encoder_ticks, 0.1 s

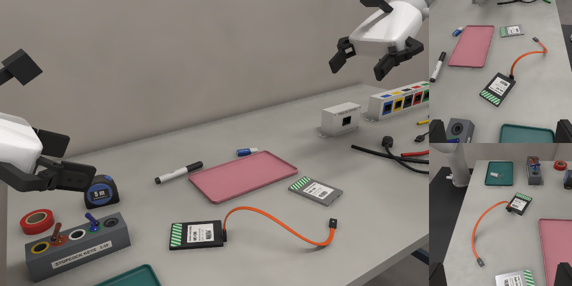R joints 5 -20 -25 122 44 103 -115, 379 -268 281, -13 84 -53, 99 14 -2, 89. L joints -10 -48 -15 150 47 85 -108, 332 259 246, 23 -82 -53, -97 -21 -9, 89. Camera -77 242 427, 83 -37 -42, -43 -90 -5
2104,1823,1763,3440,2544,3219,745,89,1935,1505,1875,3752,2584,3018,821,89

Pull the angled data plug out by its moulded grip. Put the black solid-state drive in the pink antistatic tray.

2104,1823,1763,3440,2544,3219,745,62,1935,1505,1875,3752,2584,3018,821,89
